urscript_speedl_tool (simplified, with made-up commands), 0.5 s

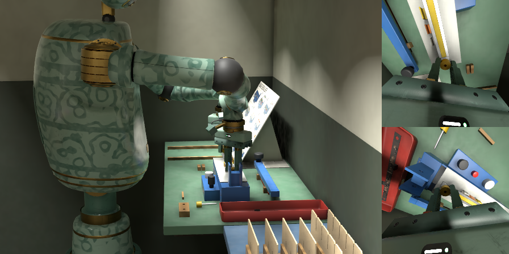R 123 506 1728, -1 100 0, -75 -1 66, 23. L 113 507 1965, 0 100 0, -92 0 40, 24. Base. Camera 1425, 0 21 98, 100 1 0

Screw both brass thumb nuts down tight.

right: speedl(in_tool([0.000, 0.001, 0.000, 0.00, 0.01, 2.24]), a=5)
right: rq_move(220)
left: speedl(in_tool([-0.001, -0.001, 0.000, 0.01, 0.02, 2.25]), a=5)
left: rq_move(221)
set_base([0.000, 0.000, 0.000])
